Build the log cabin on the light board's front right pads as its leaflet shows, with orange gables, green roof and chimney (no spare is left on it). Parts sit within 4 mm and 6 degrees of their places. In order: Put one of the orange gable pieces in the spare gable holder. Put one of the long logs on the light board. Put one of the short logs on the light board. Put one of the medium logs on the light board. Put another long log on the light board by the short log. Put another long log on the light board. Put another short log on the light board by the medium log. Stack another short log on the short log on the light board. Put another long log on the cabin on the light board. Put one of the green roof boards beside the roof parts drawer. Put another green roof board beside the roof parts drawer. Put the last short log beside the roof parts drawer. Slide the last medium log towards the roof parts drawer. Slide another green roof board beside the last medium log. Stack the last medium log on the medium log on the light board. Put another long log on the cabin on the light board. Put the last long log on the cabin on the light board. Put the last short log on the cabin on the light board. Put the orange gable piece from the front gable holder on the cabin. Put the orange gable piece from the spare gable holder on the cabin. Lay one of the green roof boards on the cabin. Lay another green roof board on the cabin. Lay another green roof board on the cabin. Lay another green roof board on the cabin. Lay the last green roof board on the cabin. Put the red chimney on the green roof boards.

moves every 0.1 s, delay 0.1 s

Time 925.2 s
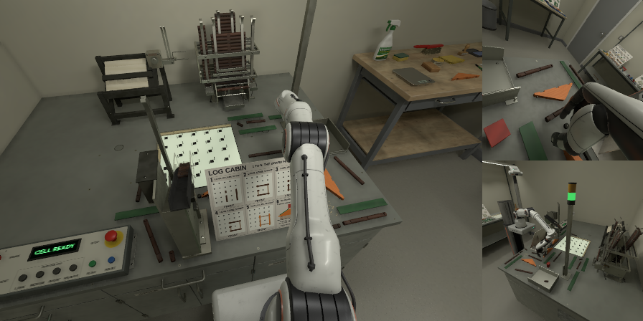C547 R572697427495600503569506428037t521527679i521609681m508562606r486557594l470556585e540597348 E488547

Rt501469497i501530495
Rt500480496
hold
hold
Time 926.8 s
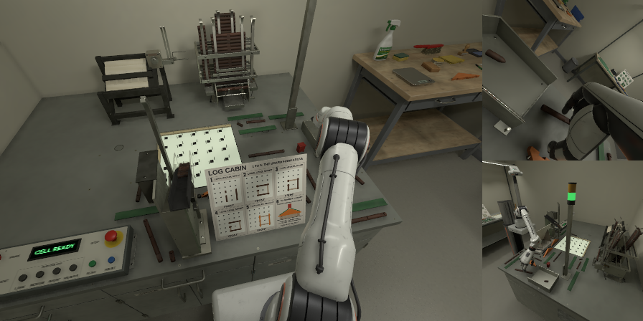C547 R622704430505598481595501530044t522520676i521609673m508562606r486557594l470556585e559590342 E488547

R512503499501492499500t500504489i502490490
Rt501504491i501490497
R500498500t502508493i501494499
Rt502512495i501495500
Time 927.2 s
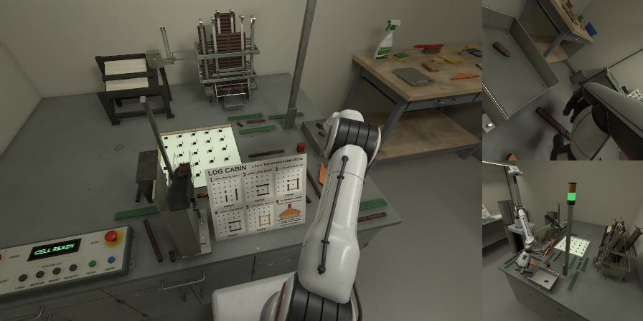C547 R629706430508598481590501544028t522529660i524596657m508562606r486557594l470556585e563590340 E488547

Rt501510497
Rt501507499
Rt500496499i500497499
Rt500497499i500496498m500500498r500500498l500500498
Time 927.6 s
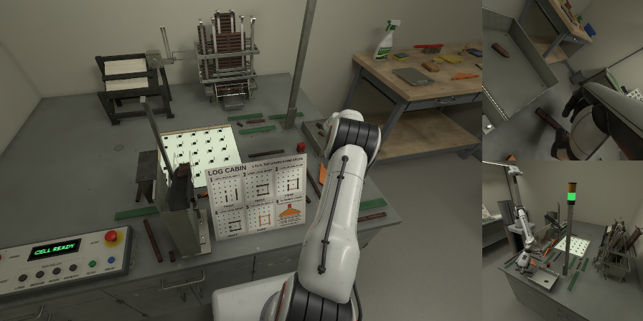C547 R629706431509598482590500544014t524541655i525592657m508562605r486557594l470556585e563590340 E488547

Rt500498500i500499500m501500500r500499500l500499500
R500501499500499500500l500500501
R500507499t500505500i500498500m500501500r500500499l500500499
R500513498t500502500i499500500m500500501r500500501l500501500
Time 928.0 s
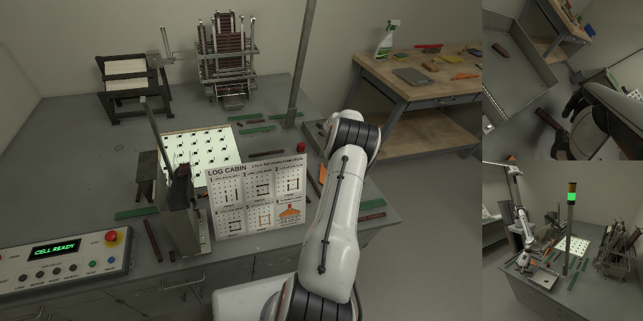C547 R629707431509598482590500544015t524539654i525590657m509561605r486557593l470555585e563590340 E488547

R500514498t500503500
R500511499m500500501r500500501
R500507500i500501500l501500501
R500504499
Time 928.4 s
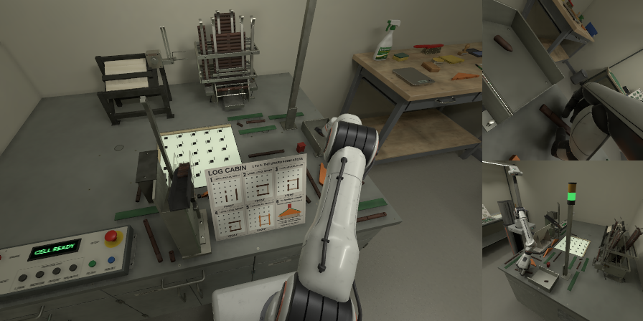C547 R629712430509598482590500544012t524542654i525590656m509561605r486557594l469556584e563593341 E488547

hold
hold
Rt500501501i500499501
R499500499t500505501i500496501
Rt500505500
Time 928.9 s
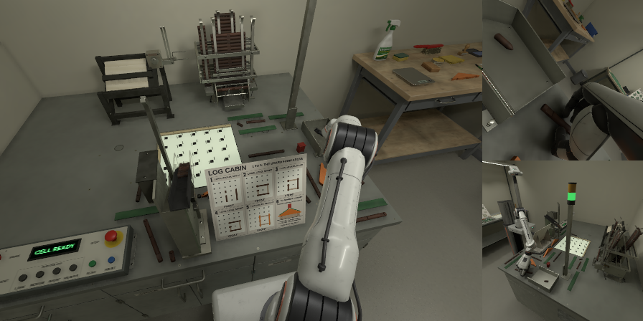C547 R629713431509598482590500545012t524543654i525590656m509562605r486557594l470556585e564594342 E488547

Ri500495500
Rt500503499i501495500
Rt500502500i501495500
Rt500502500i500496500
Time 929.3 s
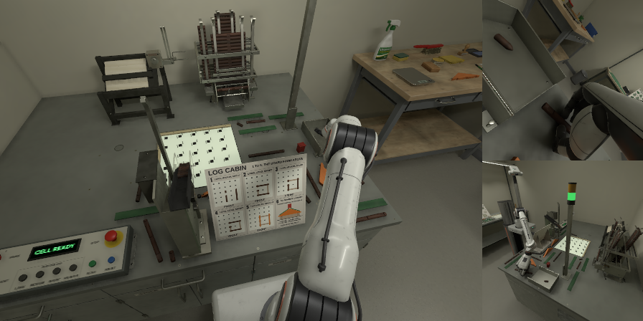C547 R629713431509598482590500545004t524548654i525585656m509562605r486557594l470556585e564594342 E488547

Rt500500499i500499499l500500499
Rt500502498i500497498m500500497r500501497l500500497
Rt501505497i501495497m500499495r500500496l500500496
Rr500500496l501501496
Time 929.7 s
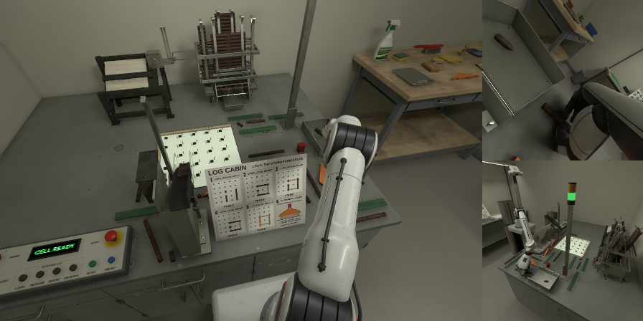C547 R629713431509598482590500545003t524548654i526583656m509562605r486557593l470556584e564594342 E488547

Rt501507498i501494499m500500495r500500496l501501496
Rt501506498i501495499m500500495r500500496l501501497
Rt500504499i500496499r500500496l500501497
Rt501505498m500500496r500501496l500501497
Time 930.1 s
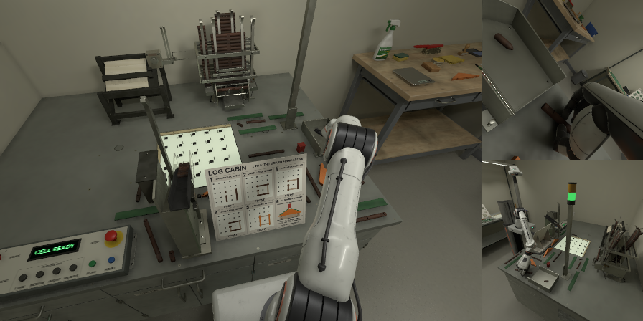C547 R629713431509598482590500544001t525549654i526582656m509561598r486557588l470557579e564594342 E488547

R499492498t501506498i501495498m500500496r499501496l500501497
R499483498m500500496r499501496l500501497
R492477498499495501500t501505498m500501496r499501496l500501497
R482478496497489504500t500503499i500497499m500501497l500501497
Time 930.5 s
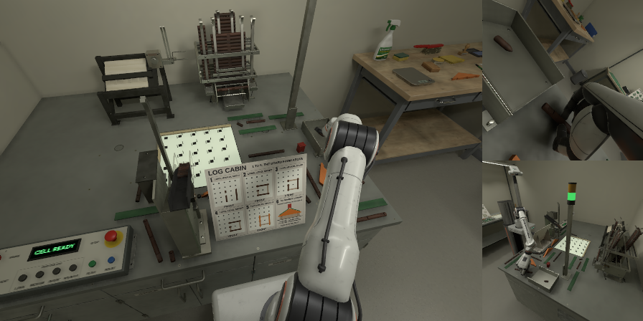C547 R629710430509598482590500544001t525549654i526582656m509561593r486558583l469558575e563592341 E488547

R468480493494481506500m500502498r500502498
R454481491493473508500t501504498i501495498m500502498r500502499
R443481492493467508500t501505498r500502499
R438482495494465508500t501506498i501494497r499502499
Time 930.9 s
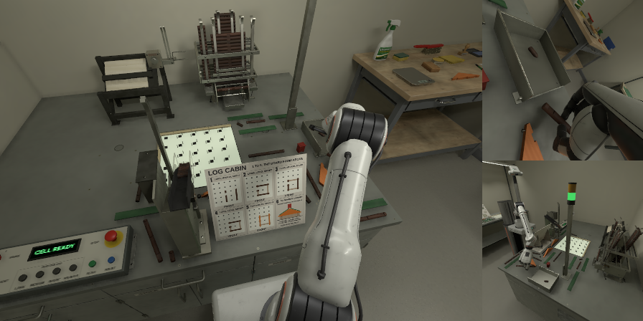C547 R613701427508597476569512572003t524549654i526582656m509564589r486560580l469559572e558574333 E488547

R434487500494466507500
R432491505494466506500t501507498i501493497
R433496507495466506500
R436499508496467506500
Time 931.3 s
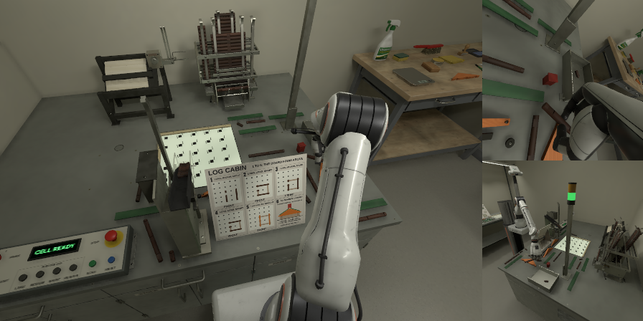C547 R588696428514595473529522593002t525549654i526582656m509564589r485561579l469559572e551568331 E488547

R439501508497468506500
R440501508499468506500
R442502507500468507500
R441502506500468507500
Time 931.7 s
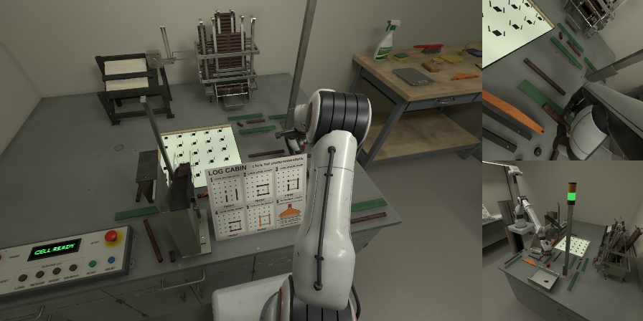C547 R562696432523595477479528594002t525550654i526582657m509564589r485561579l469559572e545568332 E488547

R441502506500468507500
R438502505501466508500
R438502504503465508500
R438503504504464509500
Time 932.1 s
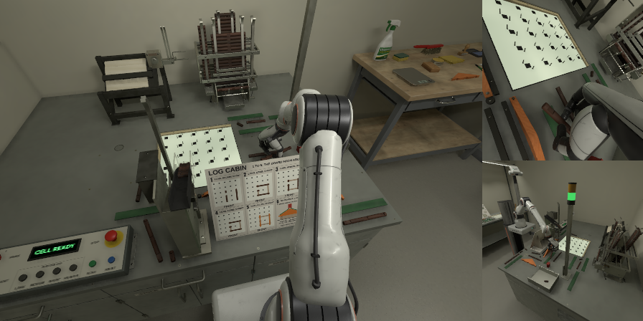C547 R536698435525596489434525571002t525550654i526582657m509564589r485561579l469559572e539571335 E488547

R439503503505465509500
R441503502506465510500
R443503501507465510500
R446506500507467510500
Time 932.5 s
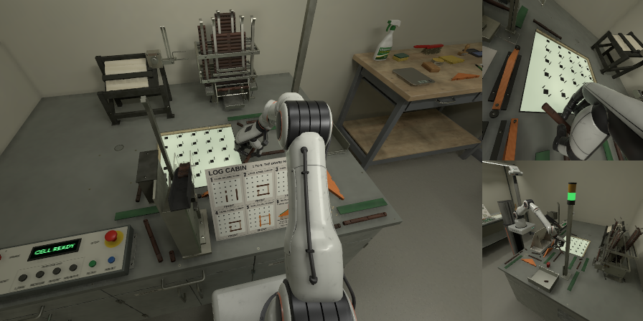C547 R509699437516598508405513527002t525550654i526582657m509564589r485561579l469559572e532578340 E488547

R449509500506471509500
R461511499505478507500
R475510498503486505500
R489505499501493504500
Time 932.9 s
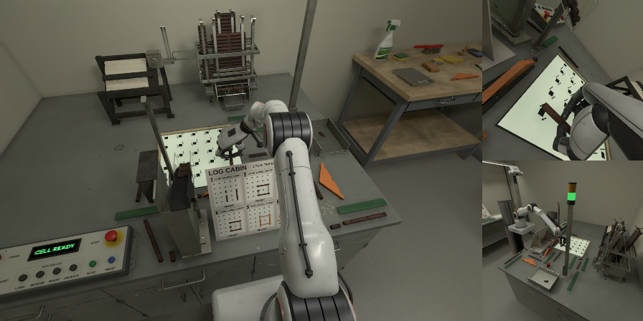C547 R487703438500598520401503485002t525550654i526582657m509564589r485561579l469559572e527588345 E488547

R497501499
hold
hold
R501501500500500504500
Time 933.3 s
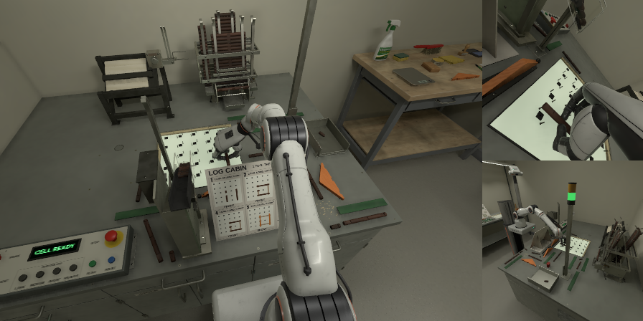C547 R484704438495598521402500479002t525550654i526582657m509564589r485561579l469559572e526591346 E488547

R502502502500499508500
R503503502500499508500
R502502500500499507500
R501504499500500505500
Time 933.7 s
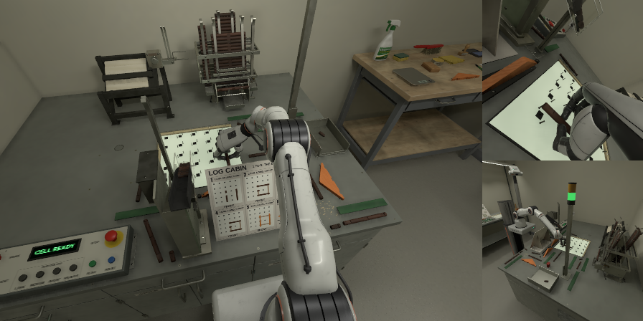C547 R484705439487597521403492478002t525550654i526582657m509564589r485561579l469559572e528595347 E488547

R501507499
R500511499
R500511500
R500510499
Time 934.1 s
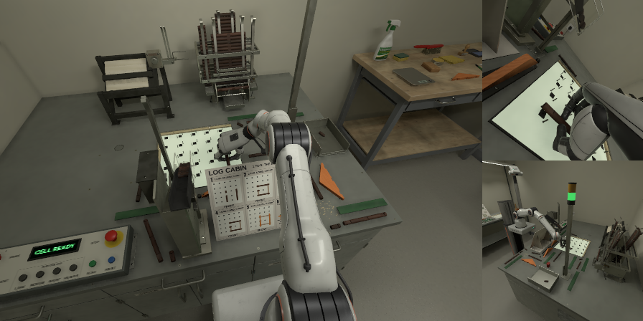C547 R484709439483596521403487478002t525550654i526582657m509564589r485561579l469559572e530598349 E488547

R500507499
hold
R501502498t500506498
R501502497i501492496
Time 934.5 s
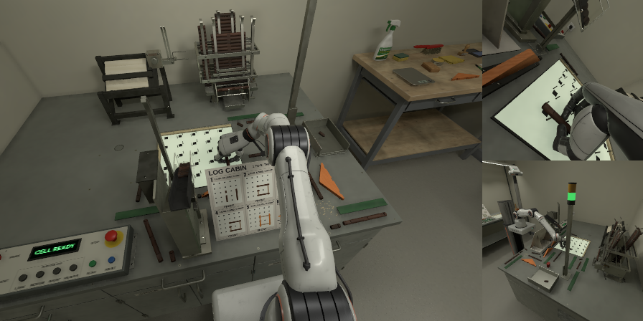C547 R484712439483596521403487478002t525550654i526582656m509564589r485561579l469559572e530600349 E488547

R501501496t501506498
hold
hold
R501501500t501505498i501493497
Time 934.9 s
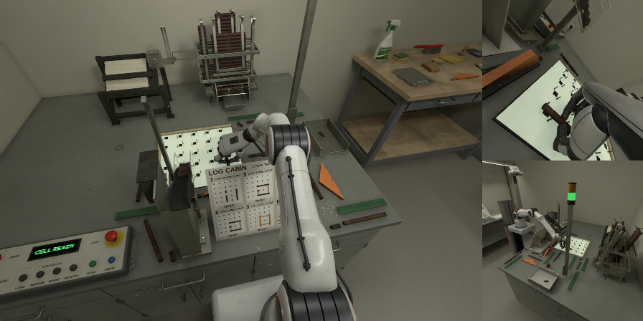C547 R484712438483596521403487478002t524550654i526582656m509564589r485561579l469559572e530600349 E488547

Rt501504499i501494498
R500500500i501494497
Rt501506498i502493496
Ri502492496
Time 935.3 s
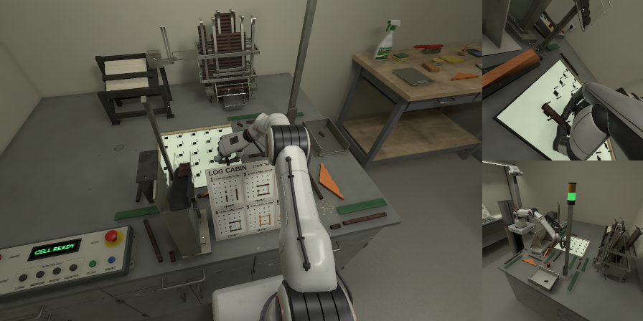C547 R484712439483596521403488478002t525549654i526582657m509564589r485561579l469559572e530600349 E488547

hold
Rt500505498i500494497
Rt500502499i500498499
Rt500499500i500501500
Rt500499500i500501500
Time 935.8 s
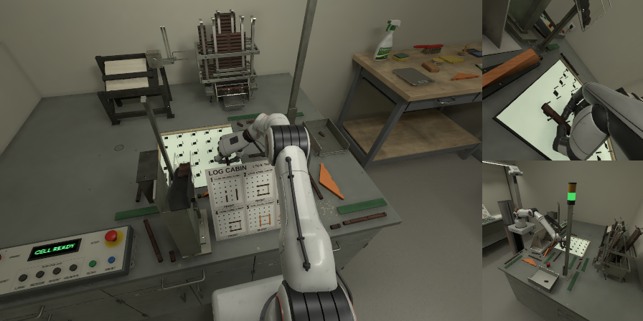C547 R484712439483596521403488478002t525549654i526582656m509564589r485561579l469559572e529600349 E488547

Rt500498500i500502500
Rt500497501i500502500
Rt500493502i499507500m500499503r500499502l500499502
Rt500492502i499507500m500499508
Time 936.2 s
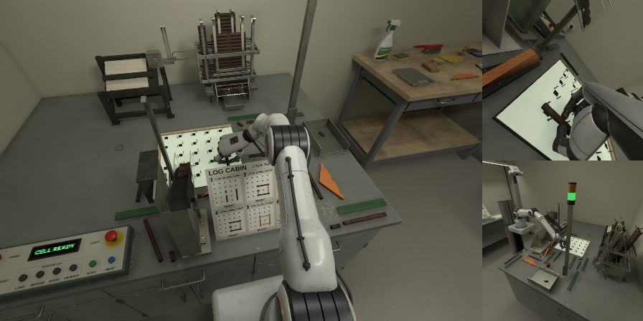C547 R484712439483596521403488478005t524548654i526584656m509564589r485561579l469559572e529600349 E488547

Rt500491502i499505500m500499508r500497509l501497507
R501501499t500493501m500500509r500498506l501499504
Rt500494501m500500508l501498508
Rm499499507r501498505l501499506
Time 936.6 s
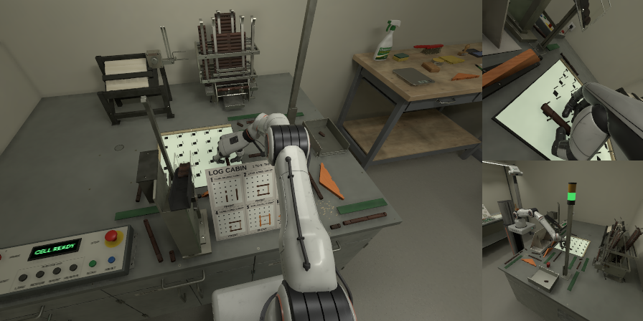C547 R484712439483596521403488478013t524542654i525591656m509563598r485558586l469557578e529600349 E488547

R501499499
R501492499m500500502r500499504
R502484499t501498502m500500501r500500503l501500501
R506478498500501501500t500503500m500500501r500501502
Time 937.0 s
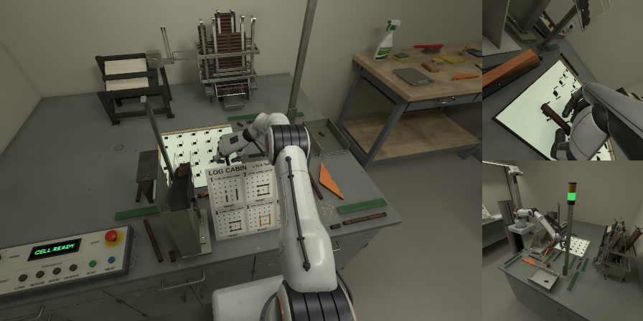C547 R484711438483596521403488478017t524538655i525591657m509562604r486556591l470556584e530599349 E488547

R513479497498503501500t500505500r500501502
R528482494495506502500t500505499
R544484491493509503500
R555486488491511504500
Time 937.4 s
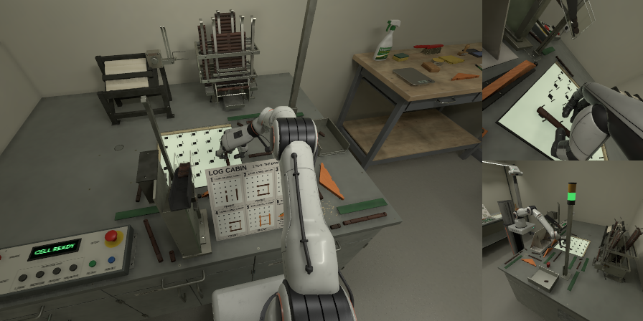C547 R490702437483597519402486483013t524542655i525591657m509562605r486557594l470556584e533592347 E488547

R560485487490512504500
R561485486490513504500
R562485484491513503500
R561487481492514502500
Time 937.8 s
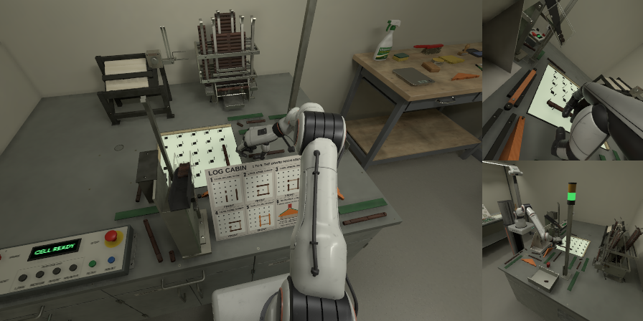C547 R515696431479597510402479503012t525543655i525591657m509562605r486557594l470556584e546586343 E488547

R560489478492515502500
R557493472492517501500
R555496467492520501500
R553497463493522500500
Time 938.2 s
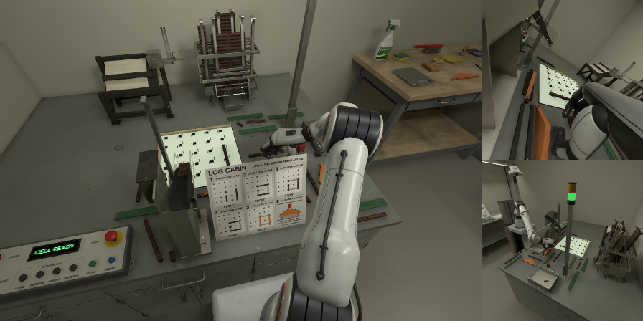C547 R541692422477597504407477528012t525543655i525591657m509562605r486557594l470556584e559578335 E488547

R552498461494522499500
R551498460494523499500
R550498461494523499500
R551498461494522498500
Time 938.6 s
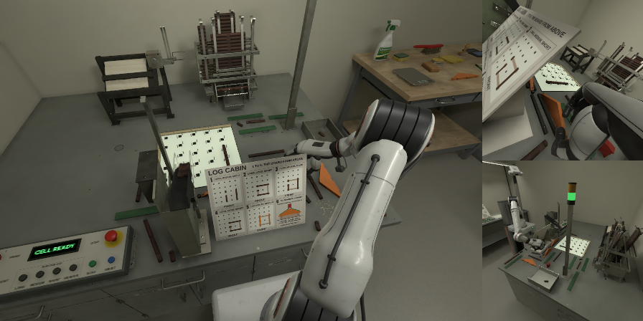C547 R564691405477597504423479561012t525543655i525591657m509562605r486557594l470556584e568567322 E488547

R551498461494522498500
R550498461495523498500
R550498460495524497500
R549498459495524497500
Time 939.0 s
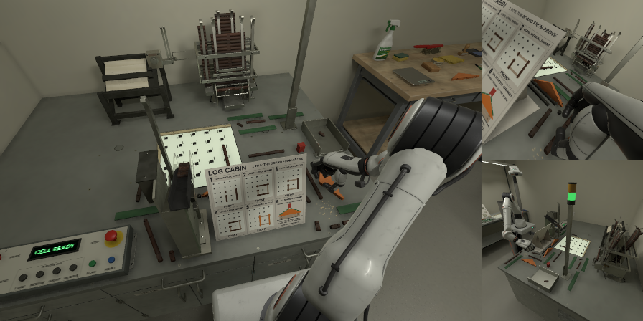C547 R587691388479598504449485585012t525543655i525591657m509562605r486557594l470556584e574559309 E488547

R548498460495523497500
R546498462495522497500
R542497465495521497500
R532498473496516497500
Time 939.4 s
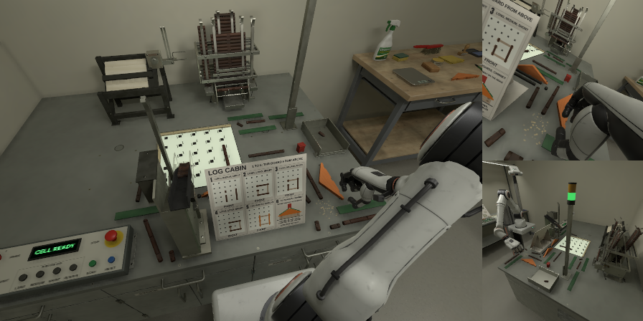C547 R608690371483598505483492598012t525543655i525591657m509562605r486557594l470556584e576553296 E488547

R522498482498510498500
R510499491498505498500
hold
R499500501
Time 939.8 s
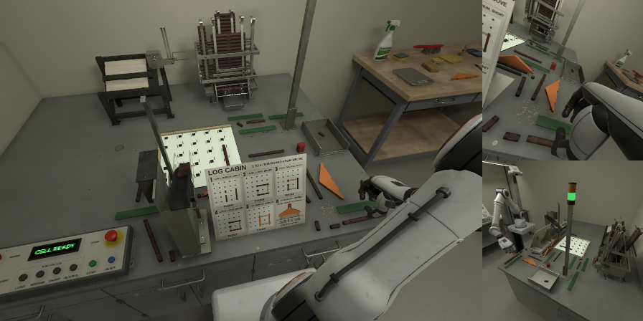C547 R619690362485599505501495600012t525543655i525591657m509562605r486557594l470556584e576551291 E488547

hold
R500499500
hold
B500504500
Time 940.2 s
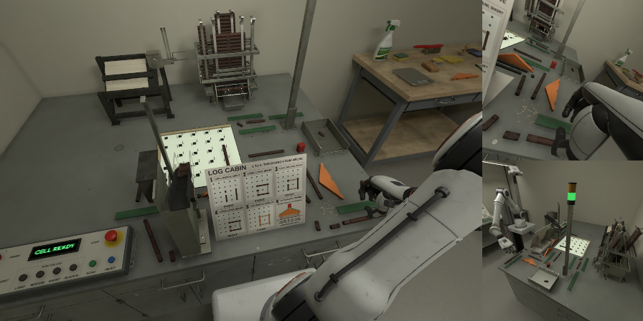C547 R619690363486599504500496600012t525543655i525591657m509562605r486557594l470556584e576551291 E488547

B500515500
B500530500
B499544500
B499552500
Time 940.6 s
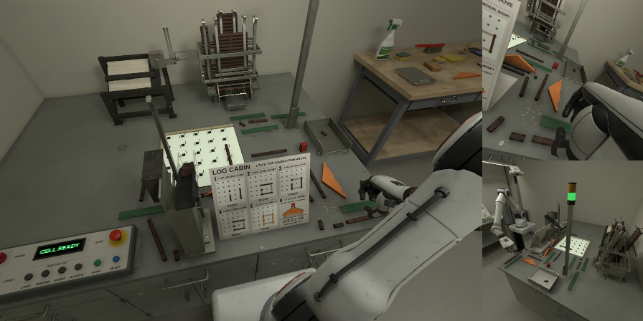C547 R618690362485599504500496600012t525543655i525591657m509562605r486557594l470556584e575551291 E488547

B499555500
B500551500
B500543500
B500530500
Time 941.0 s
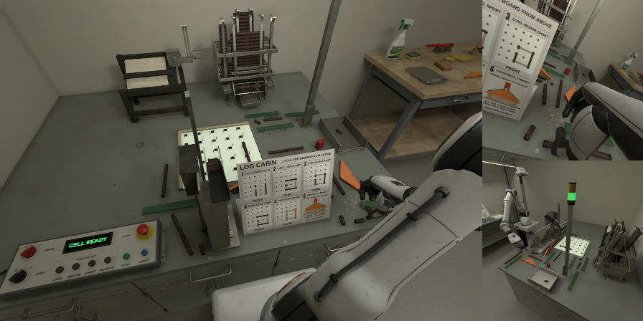C547 R619690363486599504500496600012t525543655i525591657m509562605r486557594l470556584e576550291 E488547

B499514500
hold
hold
hold
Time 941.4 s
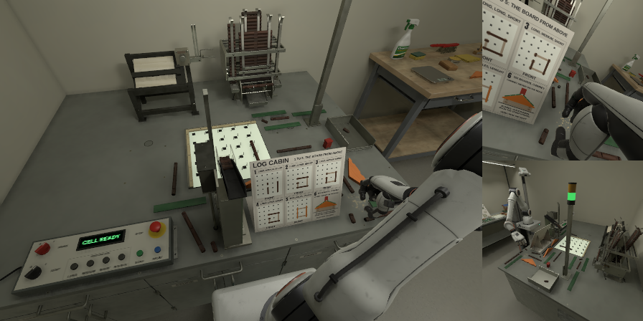C547 R619690363487599504500496600012t525543655i525591657m509562605r486557594l470556584e576550291 E488547

hold
hold
Rt500497504i499503505
Rt500485515i497519517
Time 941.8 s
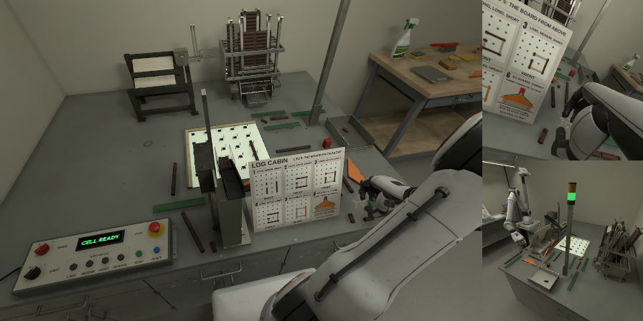C547 R619690363486599504500496600012t525543655i525591657m509562605r486557594l470556584e576551291 E488547

Rt500467522i496541521
Rt501452517i497548513
Rt499462507i500531503
Rt497476499i501512499
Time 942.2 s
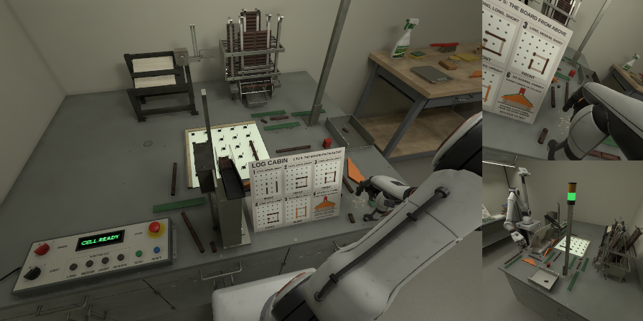C547 R619690363486599504500496600064t525511677i520631678m509562605r486557594l470556584e576551291 E488547

Rt496489498i501507499
Rt498494498
hold
hold
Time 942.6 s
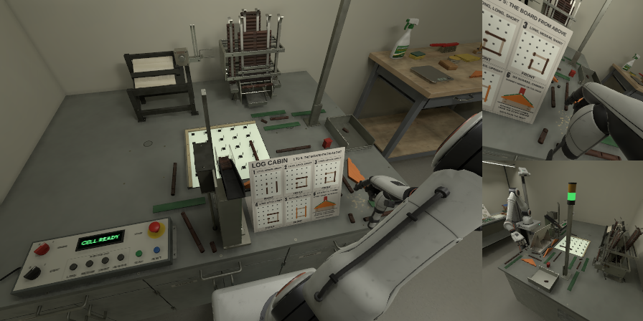C547 R619690363486599504500496600098t521485675i521647676m509562605r486557594l470556584e576551291 E488547

R495510497499500502500t500507502i500490502
R490521494498500504500t500512502i500485502
R489525494497500504500t500514501i500483501
R491521495497500503500i500488500
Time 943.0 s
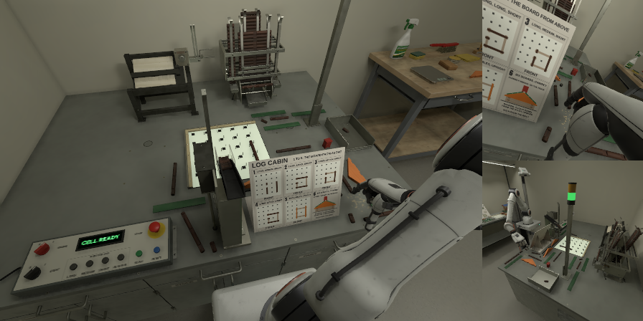C547 R617694361483598502500498600089t522490676i521639678m509562605r486557594l470556584e578553293 E488547

R494511497499500502500i500489500
R497503498i500487500
Rt499487498i500488500
Ri500488500
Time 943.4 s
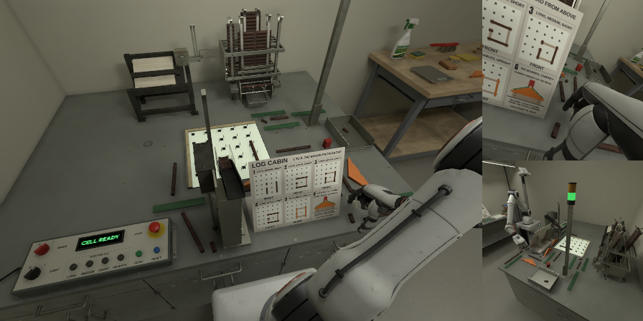C547 R614700360479598500500500600069t522500677i522620678m509562605r486557594l470556584e581555294 E488547

Ri500488500
Ri500488500
Rt500502501i500499500
Rt500508501i500497499m500500498r500500498l500500499
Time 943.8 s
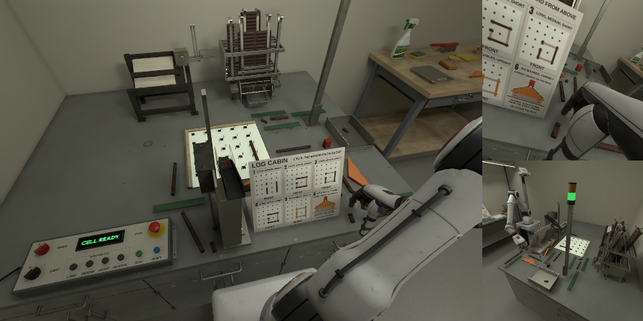C547 R614700360480598500500500600074t521489676i522607678m509562605r486557594l470556584e581555294 E488547

Rt500504500i499496500m500500501r499500500l500500501
Rt500507499i499496500m500500501
Rt500508499i500497501m500500501r500500501l500500501
Rt500510500i500498500
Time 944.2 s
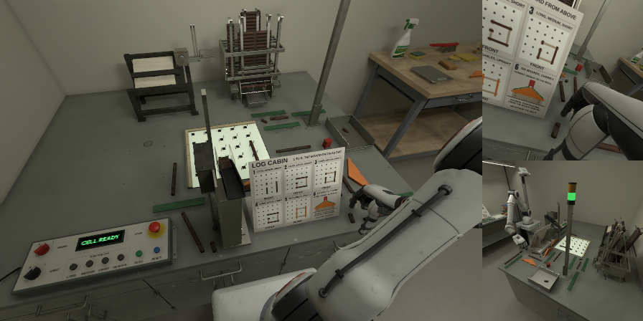C547 R615700360480598500500500600066t521495677i521603678m509561605r486557593l470556585e581555294 E488547

Rt500512500
Rt500512500
Rt500512500
Rt500512500i500499500
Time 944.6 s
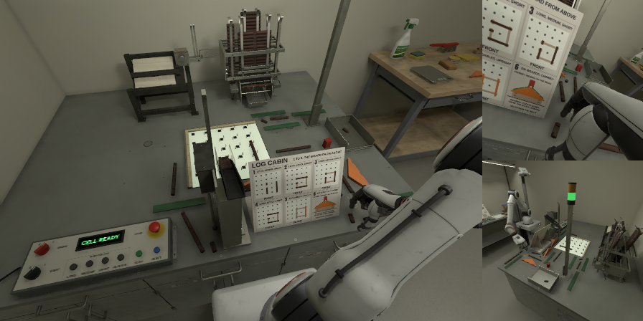C547 R615700360480598500500500600051t521509677i521602678m509561605r486557594l469556585e581555294 E488547

Rt500512500
Rt500512500
Rt500512500
Rt500503499i500494499m500500499r500500499l501500499
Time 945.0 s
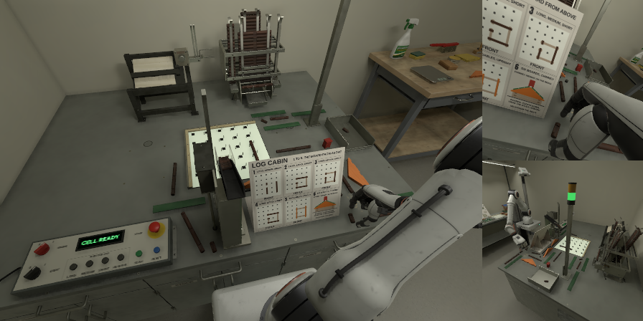C547 R615700360480598500500500600037t521524677i522602678m509561605r486557594l469556585e581555294 E488547

Rt500501500i500499500m500500501r499500500l501500500
R499501500t500501500m500500501r500501500
R499506501t500507500i500497500m500501499r500500499l500500499
R499512502t500502500i499501500m500501500r500500501l500499500
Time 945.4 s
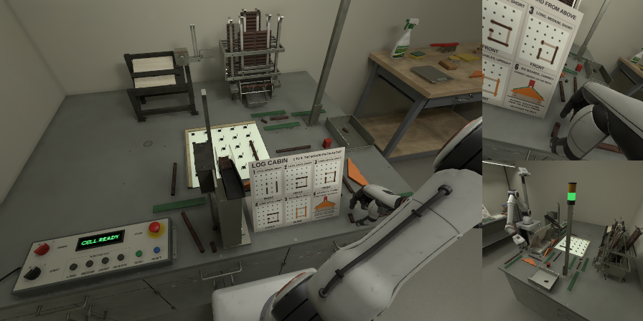C547 R615701360480598500500500600030t521529677i522601678m509561605r486557594l470556585e582556295 E488547

R499514501t500501500
R499512500t500499500r500500501l500500501
R500508500
R500505499
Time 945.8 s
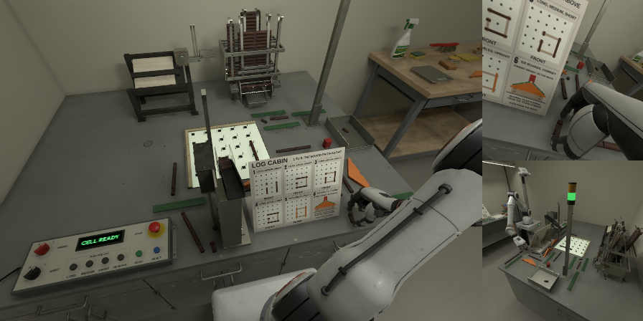C547 R614706361479598500500500600029t521532677i521601678m509562605r486557594l470555585e584559297 E488547

hold
hold
R499499500i500499500
Rt500505500i500495500
hold
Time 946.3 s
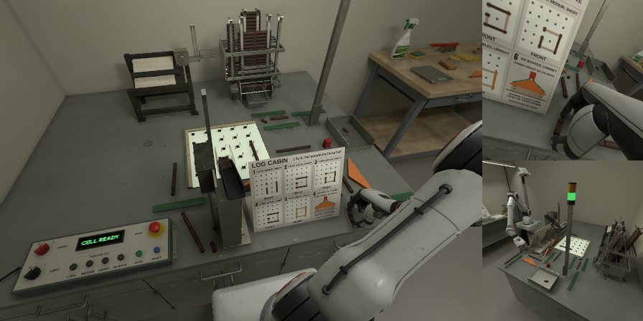C547 R615708361480598500500500600028t521532676i521601678m509562605r486557594l469555585e585560297 E488547

Ri500495500
Rt500504500i500495500
Rt500504500i500495500
Ri500494500
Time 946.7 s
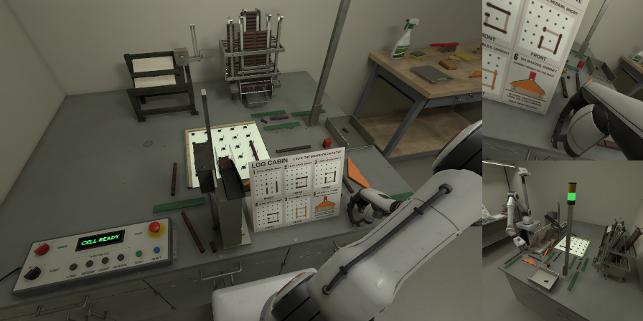C547 R615708361480598500500500600021t521537677i522596678m509562605r486557594l469555585e585560297 E488547

Rt500501499i500497499r500500499l501500499
Rt501506499i501492498m500500497r500501497l501500497
Rt501511497i502489496m500499495r500500496l501501496
Rt501513497i501489497r500500496
Rt501513497i501489497m500500495r500500496l501501496
